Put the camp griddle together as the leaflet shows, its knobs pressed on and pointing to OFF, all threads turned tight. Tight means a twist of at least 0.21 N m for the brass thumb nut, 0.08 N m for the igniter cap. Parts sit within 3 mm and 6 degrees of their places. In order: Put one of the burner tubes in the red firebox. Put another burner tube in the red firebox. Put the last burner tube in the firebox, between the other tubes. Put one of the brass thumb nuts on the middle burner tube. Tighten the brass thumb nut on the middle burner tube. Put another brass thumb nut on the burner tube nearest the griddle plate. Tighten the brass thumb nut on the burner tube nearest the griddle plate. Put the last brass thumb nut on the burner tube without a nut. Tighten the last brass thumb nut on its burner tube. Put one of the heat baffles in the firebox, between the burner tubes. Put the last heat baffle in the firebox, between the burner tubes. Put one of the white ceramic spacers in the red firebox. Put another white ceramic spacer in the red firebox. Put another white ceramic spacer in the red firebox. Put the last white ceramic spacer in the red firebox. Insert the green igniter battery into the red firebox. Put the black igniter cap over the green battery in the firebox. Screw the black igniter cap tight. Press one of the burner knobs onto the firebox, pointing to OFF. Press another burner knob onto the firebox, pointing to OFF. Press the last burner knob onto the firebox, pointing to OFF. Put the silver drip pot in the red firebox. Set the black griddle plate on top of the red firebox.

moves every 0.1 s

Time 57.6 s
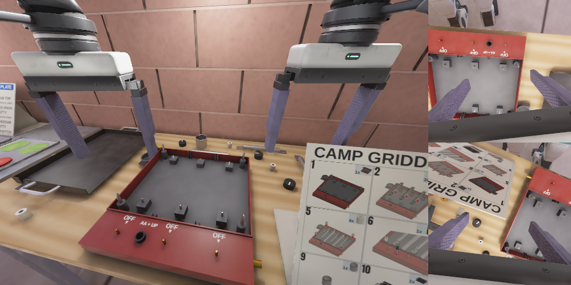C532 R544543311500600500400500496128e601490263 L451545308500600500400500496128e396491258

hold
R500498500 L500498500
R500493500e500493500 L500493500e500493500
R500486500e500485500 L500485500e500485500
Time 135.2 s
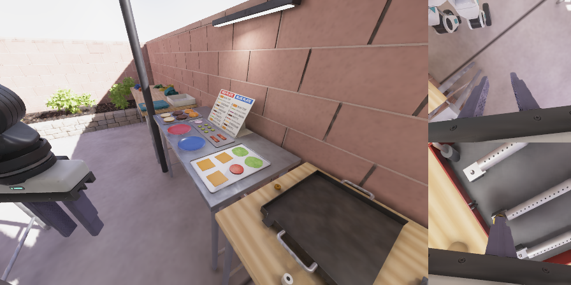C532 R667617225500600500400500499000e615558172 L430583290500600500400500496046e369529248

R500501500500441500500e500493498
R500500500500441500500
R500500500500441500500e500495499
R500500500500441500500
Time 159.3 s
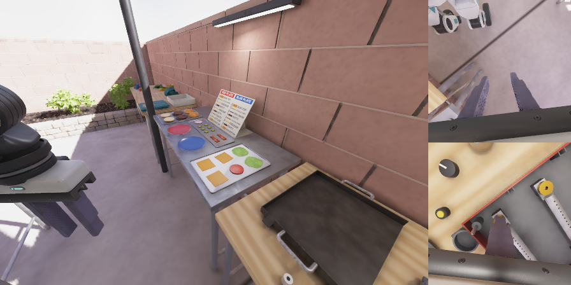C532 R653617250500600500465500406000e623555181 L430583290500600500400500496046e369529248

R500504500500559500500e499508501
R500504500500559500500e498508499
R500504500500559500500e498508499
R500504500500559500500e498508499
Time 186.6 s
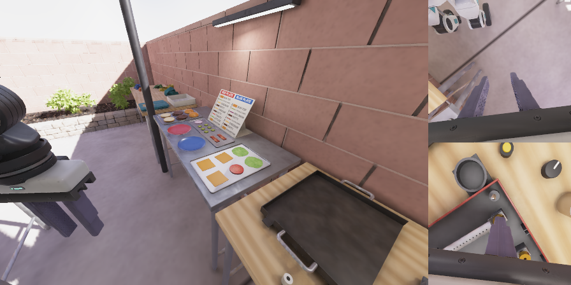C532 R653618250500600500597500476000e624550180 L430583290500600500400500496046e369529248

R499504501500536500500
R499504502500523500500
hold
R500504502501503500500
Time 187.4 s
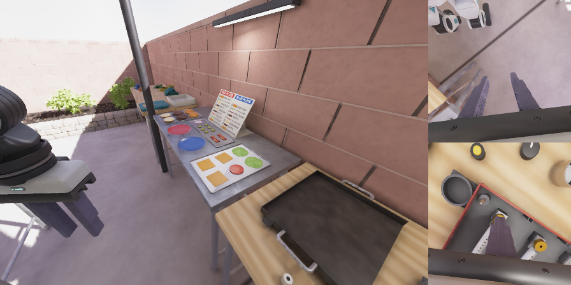C532 R652618250500600500583500444000e623551181 L430583290500600500400500496046e369529248

R500497501
hold
R500504499
R500508500
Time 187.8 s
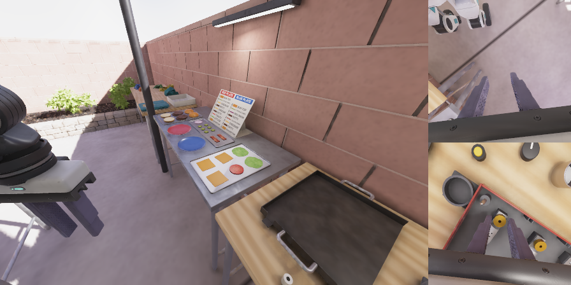C532 R652618250500600500583500444037e623551180 L430583290500600500400500496046e369529248

R500508500
R501505500
hold
R500501500
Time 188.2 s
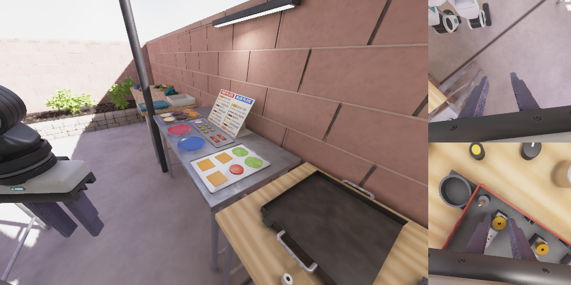C532 R652621250500600500583500444037e623551180 L430583290500600500400500496046e369529248

R500501500500500500463
R500500500
hold
hold
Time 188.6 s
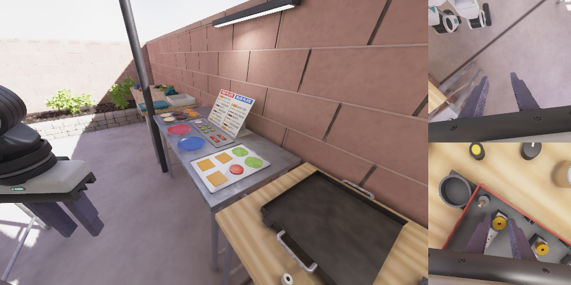C532 R652621250500600500583500444029e623551180 L430583290500600500400500496046e369529248

hold
hold
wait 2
R500500500500508500500e499505499
R500500500500515500500
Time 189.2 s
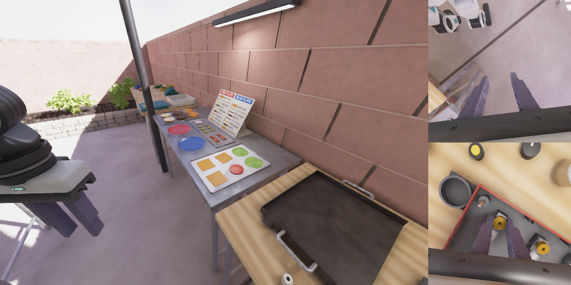C532 R652620250500600500580500440026e623552180 L430583290500600500400500496046e369529248

R500500500500517500500
R500500500500516500500
R500500500500518500500
R500500500500495500500e500500500
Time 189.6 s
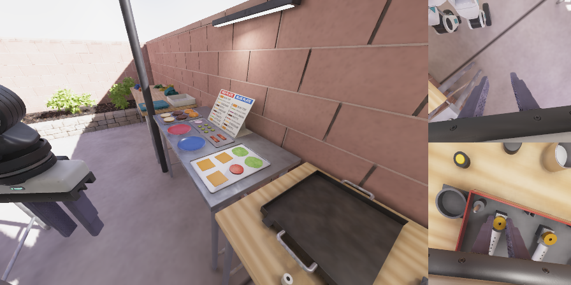C532 R652620250500600500563500423025e623552180 L430583290500600500400500496046e369529248

hold
hold
hold
hold
R500500500500507500500
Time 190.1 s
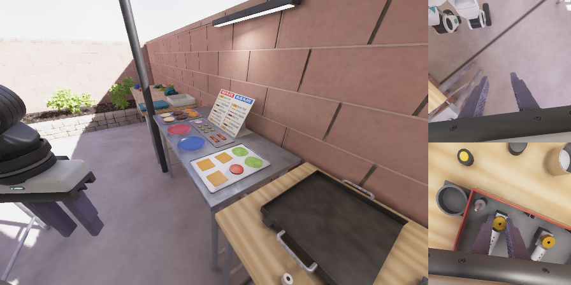C532 R652620250500600500571500429025e623552180 L430583290500600500400500496046e369529248

R500500500500514500500
R500500500500512500500
hold
hold
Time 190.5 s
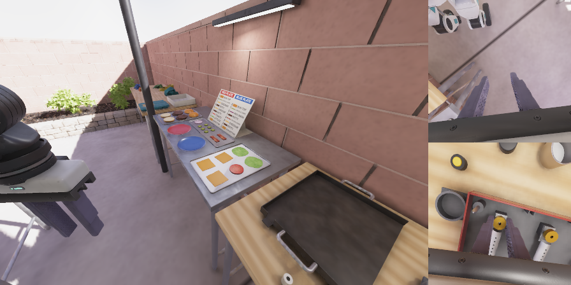C532 R652620250500600500562500421025e623552180 L430583290500600500400500496046e369529248

R500500500500502500512
hold
hold
hold
hold
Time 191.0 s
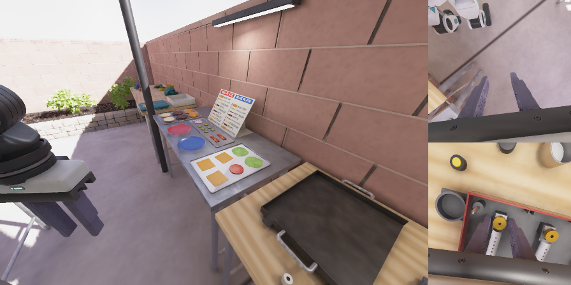C532 R652620250500600500561500421037e623552180 L430583290500600500400500496046e369529248

hold
R500499500
R500491499
R502484496500498500500e498500497
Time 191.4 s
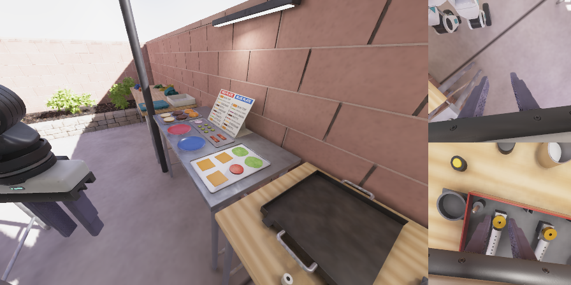C532 R652618249500600500561500420037e623551180 L430583290500600500400500496046e369529248

R510486484500494500500e494501492
R518492471500489500500e490499487
R525496458500484500500e485498481
R528497453500481500500e485498482
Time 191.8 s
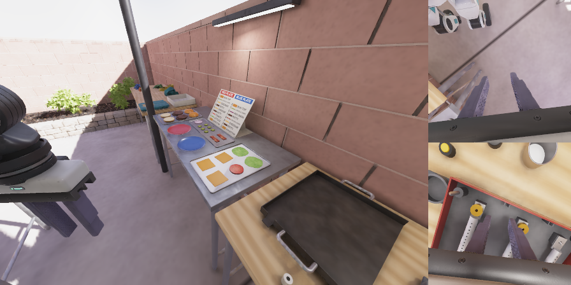C532 R661614235500600501575500433037e619551175 L430583290500600500400500496046e369529248

R524499460499484500500e489499488
R517501472499489500500
R508502486499494500500
hold
